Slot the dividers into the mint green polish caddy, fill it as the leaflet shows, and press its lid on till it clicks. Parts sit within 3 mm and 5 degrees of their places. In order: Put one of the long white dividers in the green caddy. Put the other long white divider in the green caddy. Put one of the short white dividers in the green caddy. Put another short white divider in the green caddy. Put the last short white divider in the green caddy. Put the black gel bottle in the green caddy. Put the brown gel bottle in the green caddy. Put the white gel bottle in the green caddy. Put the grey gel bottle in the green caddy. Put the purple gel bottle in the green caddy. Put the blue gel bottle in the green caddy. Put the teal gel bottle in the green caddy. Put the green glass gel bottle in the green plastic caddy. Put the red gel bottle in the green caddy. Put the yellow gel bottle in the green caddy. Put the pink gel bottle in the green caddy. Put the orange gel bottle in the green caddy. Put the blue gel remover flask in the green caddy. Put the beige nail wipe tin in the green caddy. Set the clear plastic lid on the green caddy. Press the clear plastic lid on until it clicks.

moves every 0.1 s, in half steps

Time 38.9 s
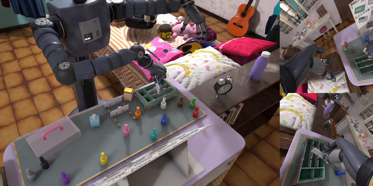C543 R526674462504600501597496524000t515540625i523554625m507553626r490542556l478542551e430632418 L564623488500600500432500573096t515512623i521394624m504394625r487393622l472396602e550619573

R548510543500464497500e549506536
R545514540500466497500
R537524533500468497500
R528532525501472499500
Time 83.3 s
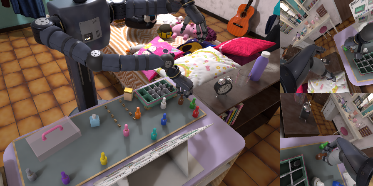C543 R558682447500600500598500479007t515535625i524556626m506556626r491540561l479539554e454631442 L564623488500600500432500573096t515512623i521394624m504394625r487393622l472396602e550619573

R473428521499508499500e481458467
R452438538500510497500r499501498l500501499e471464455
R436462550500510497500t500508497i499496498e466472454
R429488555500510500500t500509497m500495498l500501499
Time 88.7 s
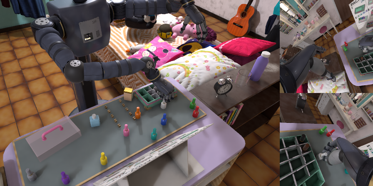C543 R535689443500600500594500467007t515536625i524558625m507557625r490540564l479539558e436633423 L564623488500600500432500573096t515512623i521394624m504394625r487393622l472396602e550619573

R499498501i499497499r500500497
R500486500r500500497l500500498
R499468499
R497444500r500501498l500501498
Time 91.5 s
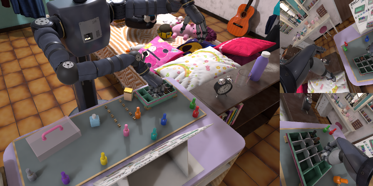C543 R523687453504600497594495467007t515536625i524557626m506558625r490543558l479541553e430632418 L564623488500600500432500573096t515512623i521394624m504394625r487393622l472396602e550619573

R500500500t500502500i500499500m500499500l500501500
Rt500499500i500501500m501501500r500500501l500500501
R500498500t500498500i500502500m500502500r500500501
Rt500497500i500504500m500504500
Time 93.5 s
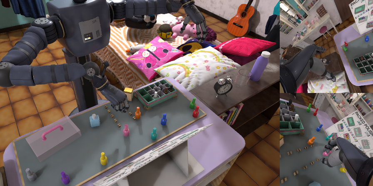C543 R477677412503600498594497467024t515528625i523566626m507566625r490540566l479539559e376625405 L564623488500600500432500573096t515512623i521394624m504394625r487393622l472396602e550619573

R423500430
R423500430501500501500
R421500432
R421500432
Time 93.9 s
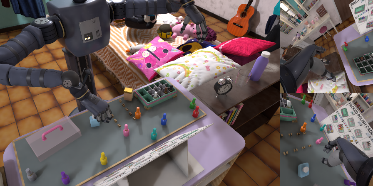C543 R460677397502600499594497467024t515528625i523566626m507566625r490540566l479539559e358624409 L564623488500600500432500573096t515512623i521394624m504394625r487393622l472396602e550619573

R423500433
R423500430500500503500
R424500432
R424500432
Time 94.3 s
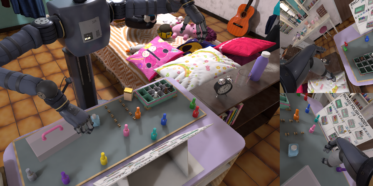C543 R443677382501600499594498467024t515528625i523566626m507566625r490540566l479539559e345623414 L564623488500600500432500573096t515512623i521394624m504394625r487393622l472396602e550619573

R421500432501500501500
R421500432
R423500430
R424500432
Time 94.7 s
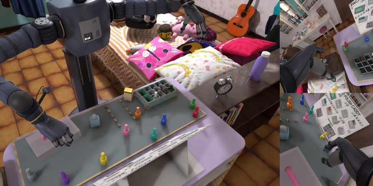C543 R426677367501600499594499467024t515528625i523566626m507566625r490540566l479539559e338623419 L564623488500600500432500573096t515512623i521394624m504394625r487393622l472396602e550619573

R423500433
R421502432
R423502430500500503500
R426504433
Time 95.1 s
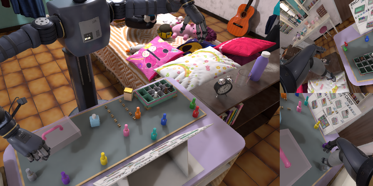C543 R409678352500600500594500467024t515528625i523566626m507566625r490540566l479539559e337624420 L564623488500600500432500573096t515512623i521394624m504394625r487393622l472396602e550619573

R435508441
R447510452500500500500e511498491
R469508475
R491500492
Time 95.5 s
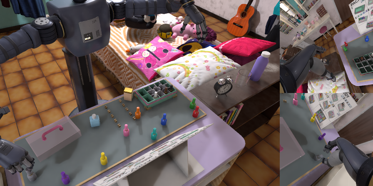C543 R399679344500600500594500467024t515528625i523566626m507566625r490540566l479539559e339624418 L564623488500600500432500573096t515512623i521394624m504394625r487393622l472396602e550618573

hold
hold
R500500500
hold
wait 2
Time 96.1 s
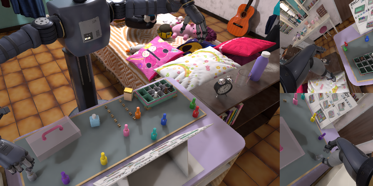C543 R399679344500600500594500467024t515528625i523566626m507566625r490540566l479539559e339624418 L564623488500600500432500573096t515512623i521394624m504394625r487393622l472396602e550619573

R500526497t500506500i500495500m500495500
R501548496t500507500i500494500
R501546496i500494500m500494500
R500528497t500506500i500494500m500494500
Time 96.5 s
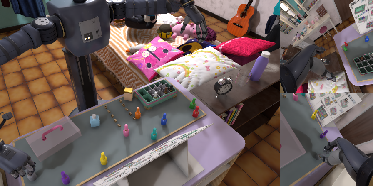C543 R399687343500600500594500467012t515534625i523561626m507561626r490540566l479539559e341626417 L564623488500600500432500573096t515512623i521394624m504394625r487393622l472396602e550618573

R501512501t500506500i500494500m500494500
Rt500501500m500494500
R500502500t501506498i500497499m499499499
Rt501511496i499496498m499497498r500500498l500500498
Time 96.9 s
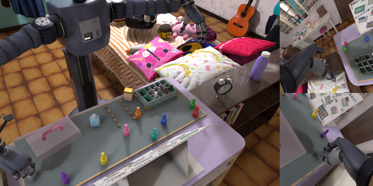C543 R400688343500600500594500467008t515534626i524557626m507557626r490540566l479539559e341626417 L564623488500600500432500573096t515512623i521394624m504394625r487393622l472396602e550618573

Rt501513496r500500497
Rt501511496m500497498l501500497
Rt501509497i499495498r500500497
R500498500m500496498r500500497l501501497
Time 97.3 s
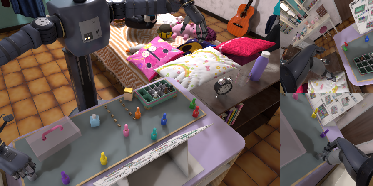C543 R400689343500600500594500467007t515537624i524558626m506558625r490540563l479539557e341626417 L564623488500600500432500573096t515512623i521394624m504394625r487393622l472396602e550619573

R500484500
R501466501r500500497l500500498
R506444505l500500498
R515426513r500501497l500500498
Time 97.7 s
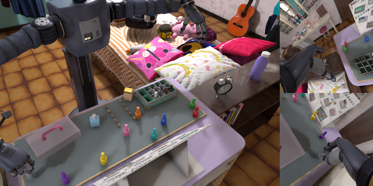C543 R400682343500600500594500467007t515536624i524558626m506557625r490540559l479540554e340625418 L564623488500600500432500573096t515512623i521394624m504394625r487393622l472396602e550619573

R533422529
R551432546i499494498l500501498
R567450557r499501498
R574466564
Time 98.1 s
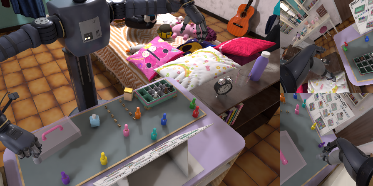C543 R410667352500600500594500467006t515536624i524558626m506557625r490541557l479541551e338622419 L564623488500600500432500573096t515512623i521394624m504394625r487393622l472396602e550618573

R577480567
R579490568r500502499l500501500
R580496569
R580498569
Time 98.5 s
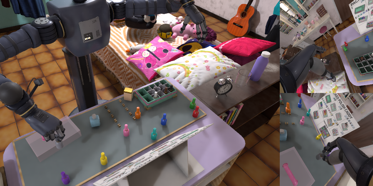C543 R425665365500600500594500467006t515536624i524558626m506557625r490543556l478541551e339622418 L564623488500600500432500573096t515512623i521394624m504394625r487393622l472396602e550618573

R577500570
R577500570500500497500
R580500569
R580500569
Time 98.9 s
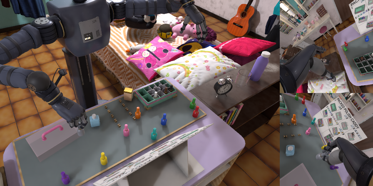C543 R445665382501600500594499467006t515536624i524558626m506557625r490543556l478542551e346623414 L564623488500600500432500573096t515512623i521394624m504394625r487393622l472396602e550618573

R579500568
R579498568
R579500571
R579500571
